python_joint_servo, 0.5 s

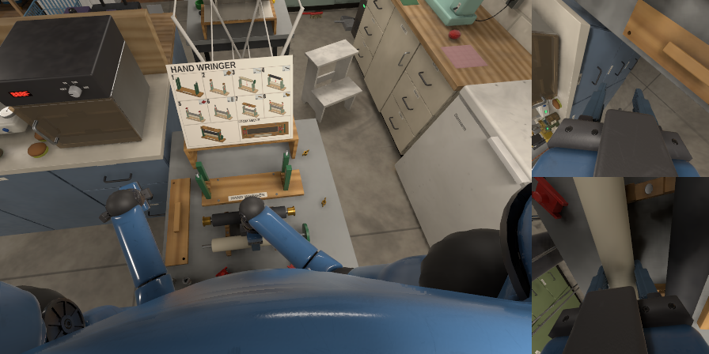R joints -39 -1 88 7 -94 -51, 309 5 47, -18 1 -98, 98 0 -18, 47. L joints 22 -6 106 0 -66 -91, 489 384 153, 51 21 -83, -78 -29 -55, 49. Torso joints 822. Base. Head -7 62. Camera 95 -8 929, 47 -6 -88, -12 -99 0
right.servo_j([-0.685, -0.017, 1.528, 0.119, -1.644, -0.885])
right.gripper.move(0.047)
left.servo_j([0.390, -0.102, 1.845, -0.002, -1.160, -1.595])
left.gripper.move(0.049)
torso.move(0.822)
base.move(0.000, 0.000, 0.000)
head.move(-0.120, 1.077)

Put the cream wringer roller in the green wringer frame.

right.servo_j([-0.655, 0.017, 1.737, 0.005, -1.747, -0.916])
right.gripper.move(0.038)
left.servo_j([0.390, -0.102, 1.844, -0.002, -1.158, -1.595])
